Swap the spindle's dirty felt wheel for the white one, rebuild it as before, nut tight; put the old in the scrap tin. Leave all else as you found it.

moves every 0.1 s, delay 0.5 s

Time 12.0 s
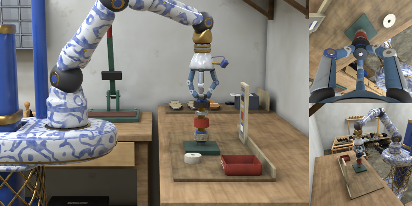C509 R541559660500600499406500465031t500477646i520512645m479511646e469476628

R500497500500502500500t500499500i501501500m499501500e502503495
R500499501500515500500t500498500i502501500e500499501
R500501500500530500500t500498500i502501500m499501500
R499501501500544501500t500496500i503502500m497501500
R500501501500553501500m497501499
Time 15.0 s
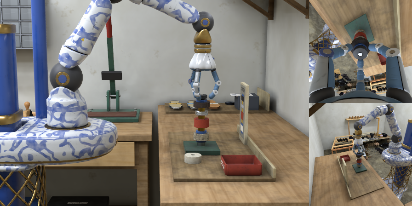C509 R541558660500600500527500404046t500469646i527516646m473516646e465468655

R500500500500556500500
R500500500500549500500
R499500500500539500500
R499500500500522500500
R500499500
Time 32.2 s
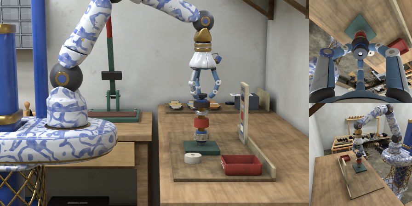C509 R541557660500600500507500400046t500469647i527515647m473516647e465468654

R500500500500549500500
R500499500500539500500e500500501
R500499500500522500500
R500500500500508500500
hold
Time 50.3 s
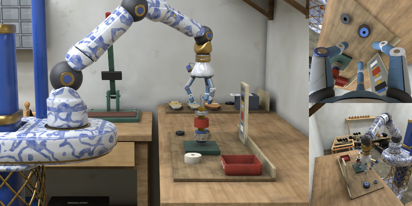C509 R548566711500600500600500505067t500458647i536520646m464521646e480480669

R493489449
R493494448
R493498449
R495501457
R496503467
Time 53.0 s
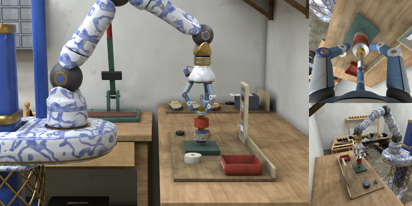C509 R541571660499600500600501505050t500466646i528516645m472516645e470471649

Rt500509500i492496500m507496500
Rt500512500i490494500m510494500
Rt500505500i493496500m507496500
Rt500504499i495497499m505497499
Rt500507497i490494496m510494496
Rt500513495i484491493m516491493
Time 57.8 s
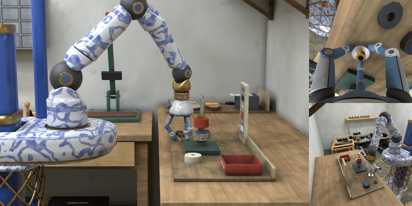C509 R526605698500600500600500505043t500471646i526515646m474515646e482481667

R501450497
R502449494
R503450491
R505451488
R507451485
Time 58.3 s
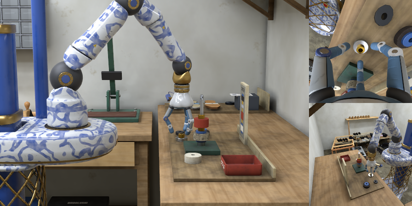C509 R526593697500600500600500505062t500461646i534519646m466519646e474474664

R509455479
R511459473
R514467465
R516476459
R518486455
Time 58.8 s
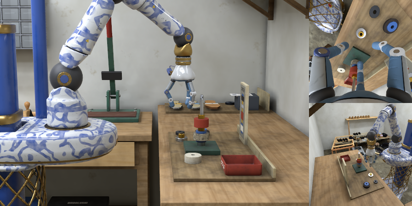C509 R528566693500600500600500505064t500460646i535520646m465520646e462466660

R518495455
R515501461
R511504470
R506505483
R503506494
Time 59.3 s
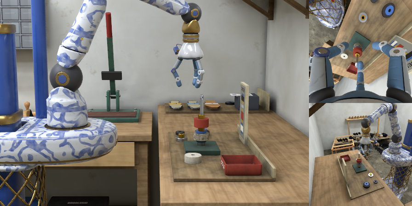C509 R535548676500600501600500505064t500460646i535520646m465520646e460465654

R501505499
R500503500
hold
R500500500
hold
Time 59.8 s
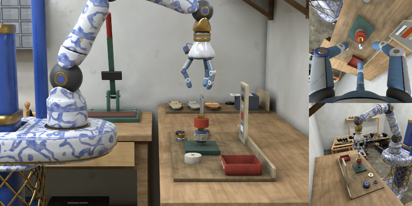C509 R541550660500600501600500505064t500460646i535520646m465520646e463467651

hold
R500505500
R500512500
R500522500
R500531500
R499537500e511507495
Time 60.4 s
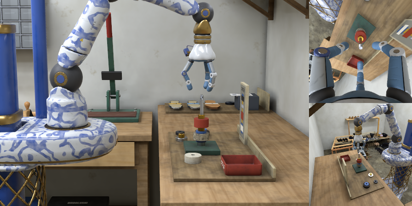C509 R541551660500600500600500505064t500460646i535520646m465520646e463467651

R499540501
R500539500
R500534500
R500525500
R499516500
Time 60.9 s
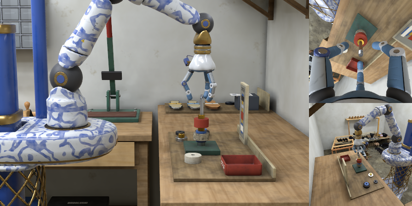C509 R541566660499600500600501505064t500460646i535520646m465520646e467469650

R500507500
R500502500
hold
hold
Rt500502500i498499500m502500500
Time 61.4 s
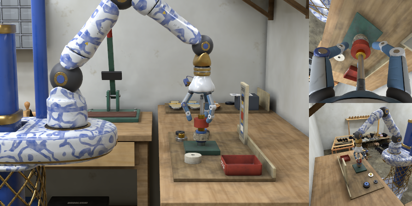C509 R541580660500600500600500505064t500460646i535520646m465520646e474474649

Rt500508500i493496500m507497500
Rt500511500i490494500m510495500
Rt500511500i490495500m509494500
Rt500502500i497498500m503498500
Rt500505498i492496497m508496497
Rt500510496i486492494m514492494
Rt500511496i484491494m515491494
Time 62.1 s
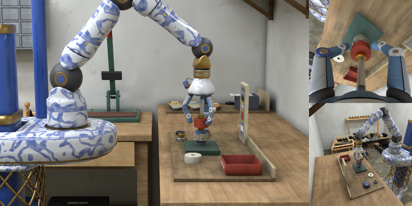C509 R541580660500600500600500505050t500468646i529516646m471517646e474474649

R500498500i485491494
R500494500
R500487500
R500477500
R500469499
R499465499
R499465500
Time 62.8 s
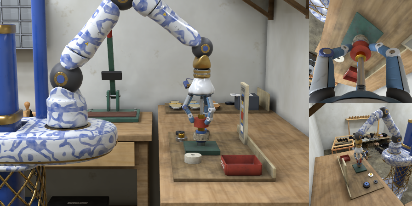C509 R541579660500600500600500505046t500469646i527516646m472516646e473473649

R500465500
R500465500
R500465500
R500467503
R503472513
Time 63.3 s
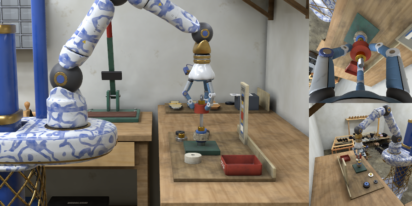C509 R541562660500600500600500505046t500469646i527516646m472516646e467469650

R506478526i486491494m515493494
R508489540
R510500548
R510514549
R509527545
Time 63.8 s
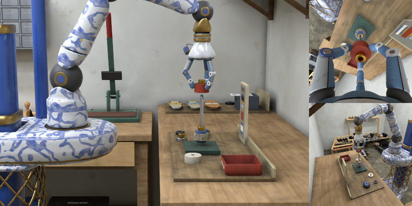C509 R541546662500600500600500505046t500469646i527516646m472516646e463467651

R507538537
R506546528
R504551520
R503553514e519516504
R502555510
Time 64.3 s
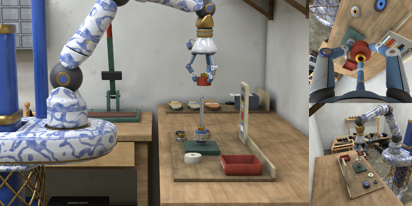C509 R546549686499600500600501505046t500469646i527515646m473516645e471472659

R501555506
R500553503
R500549502
R500539500
R500528500
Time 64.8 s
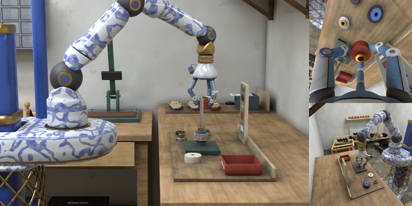C509 R548576697499600500600501505046t500469646i528515646m473516645e482481664

R500517499
R500511500
hold
R499501500i485492494m514492495
hold
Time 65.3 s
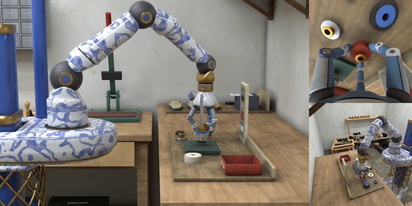C509 R549600698500600500600500505046t500469646i528515646m473516645e490490667

hold
R500500500t500505499i492496498m507496498
Rt500499500i500499500m501500500
R500499500i501500500m499500500
R500498500t500498500i501501500m499501500
R500493500t500498500i501501500m498501500
R500485500t500498500i502501500m498501500
R499472499t500492500i507505500m492504500
R499461498t500489500i510506500m491505500
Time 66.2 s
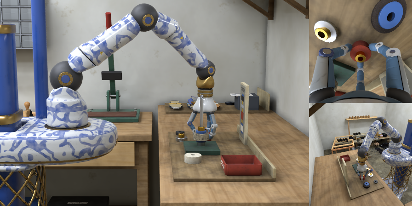C509 R549602698500600500600500505049t500468646i528516646m472516646e491491667

R499453497t500490500
R499449495m495503500
R498448492
R497448489500500500500i501501500
R495450485500500498500
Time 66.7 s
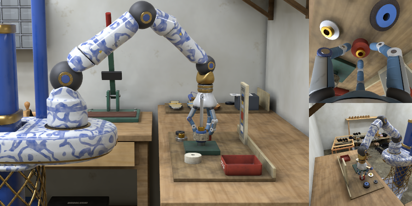C509 R548594698500600500600500505059t500462646i533518646m467519646e487486666

R493452479500500495500
R490457472500500491500
R488464465500500486500
R485475457500500484500
R484486454500500484500
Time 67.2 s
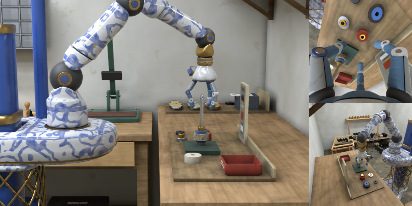C509 R547567694501600501600499505075t500455646i539522646m461523646e476475661

R486495458500500485500
R488499465500500487500
R491501474500500491500
R494503482500501496500
R498505490
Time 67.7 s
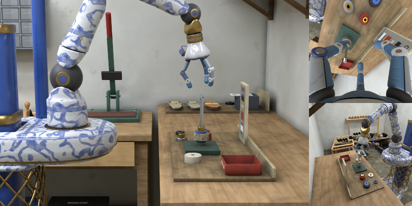C509 R542548676524597501597476505075t500455646i539523646m461523646e450461655

R499506496500500500500
R500505498
R500503499
hold
hold
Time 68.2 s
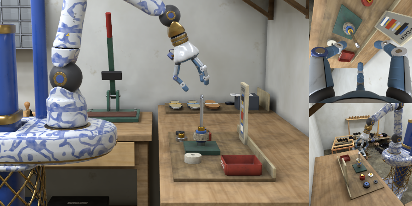C509 R537548661540592502592460504075t500455646i539523646m461523646e438458655

hold
R500506500t500502500i497499500m502499500
R500513500t500506499i492495499m508496499
R500523500t500502500i497498500m503498500
R500531499t500499501i501500501m499500501
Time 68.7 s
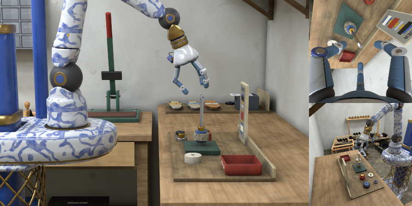C509 R537550660540592502592460504075t500455646i539523646m461523646e439459654

R500538499i504502501
R500540500
R500541500m499501500
R500541500
R500541500
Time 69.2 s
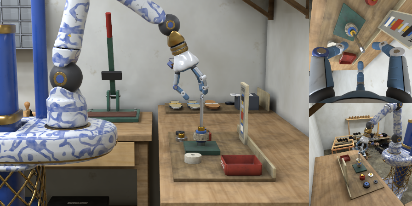C509 R537559660539592502592460504067t500457646i535520646m464520646e443460654

R499538500
R499532500
R500525500
R500518500
R499512500
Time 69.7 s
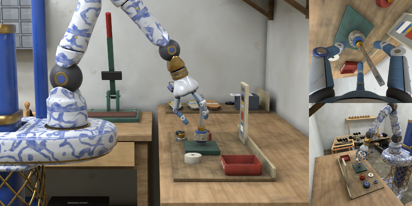C509 R538581660539592502592460504072t500455647i538522647m462522647e458464653

R499506500
R500503500
hold
hold
R500500500
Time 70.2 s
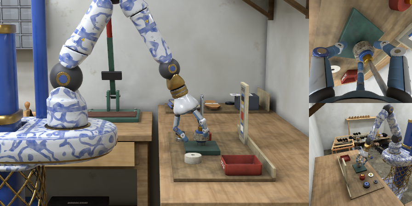C509 R537594660540592502592460504072t500455647i538522647m462522647e467469655

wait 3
R500499500t500506500i495497500m505497500
R500498500t500512500i490494500m510494500
R500499500t500513500i489494500m510494500
R500501500t500513500i496498500m511494500
R499502500t500513499i501501499m500501499
Rt500513499m499501499
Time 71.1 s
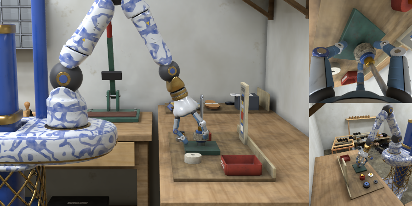C509 R537595660540592502592460504071t500456647i538522647m462522647e468469655

Rt500508500i497499499m503498499
Rt500501499i491495498m510494498
Rt500502497i485492496m515491496
Rt500505496i483490495m517491495
Rt500507496i484492496
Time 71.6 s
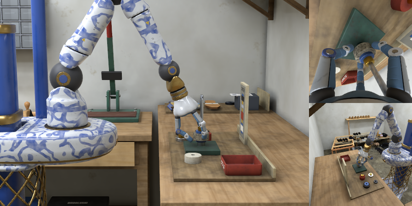C509 R537594660540592502592460504053t500476647i535520647m466520647e468469656

Rt500507497i484493496m516494495
Ri484494496
Rt500506498m516494496
hold
hold
hold
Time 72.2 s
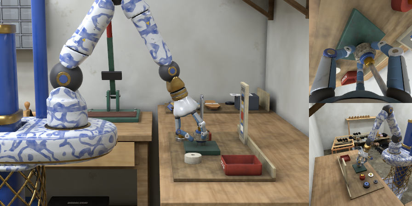C509 R537595660540592502592460504049t500477645i534518646m468517647e468469656

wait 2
R500499500
R500493500m517495495
R500486500
R499478500
R500474500
R500476500500500501500
R500479500500500502500
R501485500500500506500e494498492
R501488500499500510500e503502491
R502489500499500515500t500505498i483495496e510505493
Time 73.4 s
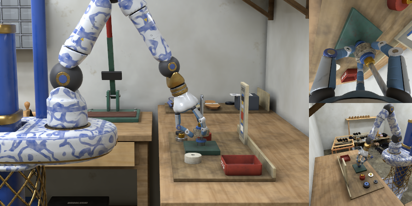C509 R537588660540592502592460504049t500477645i534518646m468518647e462466654

R502487501500500517500
R502488501500500516500
R501489500500500514500
R501490500499500509500t500503499
R500490500500500503500m518496495
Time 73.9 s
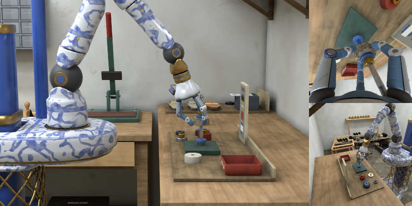C509 R538579660526597500597474505048t500478645i534518646m468518647e460466650

R499489500500500496500
R498486500500500493500
R498482500500500494500t500502499
R499479500
R500476500
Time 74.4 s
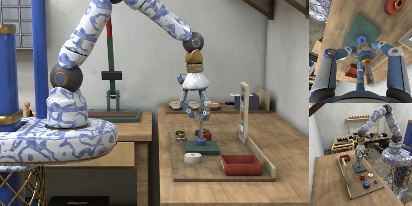C509 R538574660506600500600494505047t500479645i534518647m468517647e466468649

R500473500i482496495
R500472500t500501500
R500473500
R500478500
R500485500
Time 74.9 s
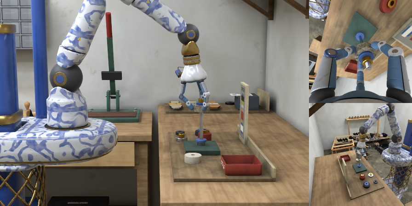C509 R538564660514599500599486504047t500479645i534518647m468518647e458464650

R500491500m518496495
R500495500t500501500
hold
hold
hold
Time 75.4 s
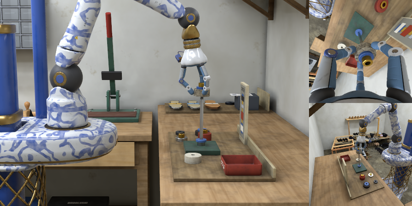C509 R538552660514599500599486504048t500479645i534518647m468518647e453463651

R500497499500500498500t500500499i482497495
R499495498501500497500
R498492494501500497500t500499500
R497492488t500500501
R496493475
R494496463
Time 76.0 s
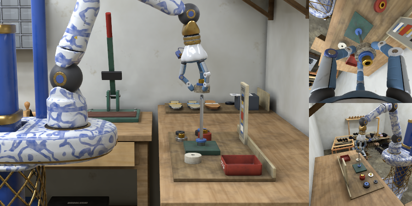C509 R538551660514599500599486504048t500479645i534518647m468518647e452462651

R492499454
R490502449
R490507448
R491513449
R491521451
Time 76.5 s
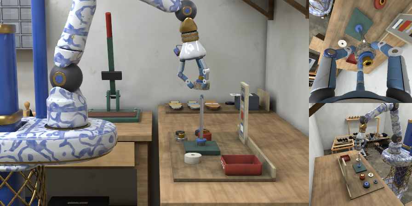C509 R536548650517599501598483504048t500478645i534518647m468518647e448461650

R492527455
R493533460
R493539466
R494545472
R496548478
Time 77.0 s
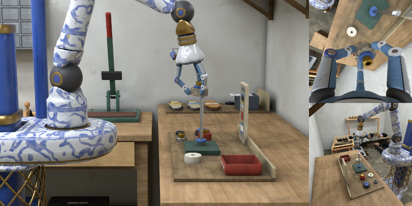C509 R532552626517599502598483504048t500478646i534518647m468518647e448462644

R497550484
R498550489
R498549494
R499544497
R500535499
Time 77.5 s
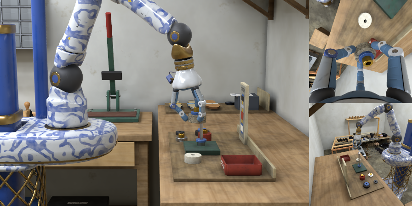C509 R528575606517599502599483504048t500478646i534518647m468518647e457467633

R500525500
R499515500
R500509500
R500504500
hold
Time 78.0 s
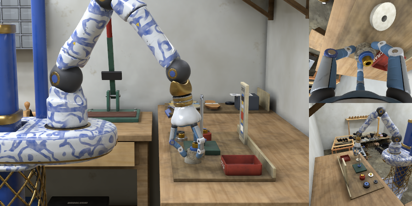C509 R527598602516599502599483504048t500478646i534518647m468518647e468477624

R500501500i482497495
hold
Ri487496497m513496497
Ri495499499m505499499
R500500500t500499500i501500500m499500500
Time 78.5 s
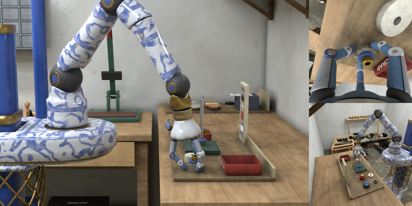C509 R527604602517599501598483504048t500478646i534518646m468517646e471479623

R500499500t500498500i501501500m499501500
Rt500497500i501501500m499501500
R501498500t500497500i501502500m498502500
R500497500t500492500i504504500m495504500
R500492501t500482501i509507500m491507500
R500487501t500483501i508506500m493505500
R502485500500500502500i504503500m497502500
R504485500500500504500t500495500i499500500m501500500
R506484501499500508500i497499500m503498500
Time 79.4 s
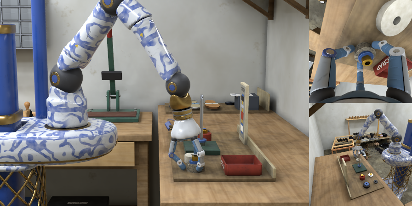C509 R527603602517599501598483504056t500474646i537520646m465519647e470479623

R508484500499500511500i496498500
R507487500499500510500i496498500m502499500
R505492500499500507500
R502495500
R501498500500500501500
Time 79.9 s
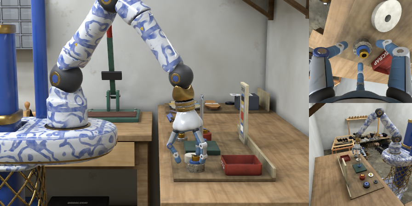C509 R529596602511599501599489504076t500457647i542524646m460523647e470477627

hold
hold
Rt500498501i501501501m499501501
Rt500489503i509505503m491505503
Rt500475503i521512503m479512503
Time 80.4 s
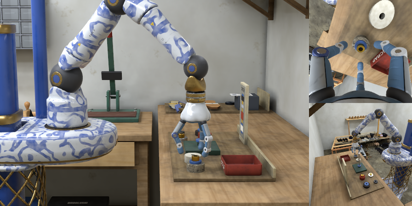C509 R531592602500600500600500504072t500456647i539522647m461522647e473478629

Rt500470500i528516500m472516500
Rt500474497i524514497m476514497
Rt500484497
Rt500492498
hold
hold
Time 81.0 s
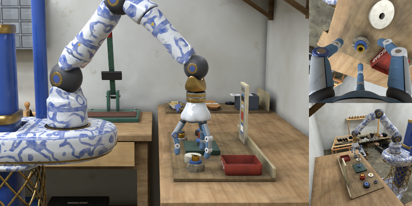C509 R531592602500600500600500505115t500434650i557533650m443533650e473478629

Rt500511500i496498500m504498500
Rt500513500i491495500m509495500
Rt500512500i490494500m510494500
Rt500508499i491494499m509495499
Rt500506500i491494500m509495500
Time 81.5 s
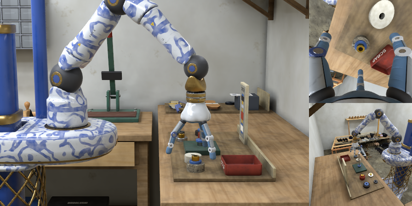C509 R531592602500600500600500505142t500418647i571541647m429541647e473478629

Rt500505500i490494500m509495500
Rt500504500i489494500m510494500
Rt500505500i490494500m510494500
Rt500507500i490494500m510494500
Rt500508500i489494500m510494500
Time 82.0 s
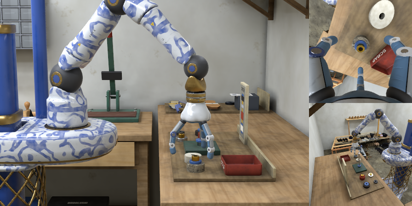C509 R531592602500600500600500505114t500435647i556532647m444533647e473478629

Rt500508500i489494496m510494497
Rt500508500i489494492m510494493
Rt500508500i489494487m510494489
Rt500509499i496498494m507496491
Rt500511493i497498494m504498494
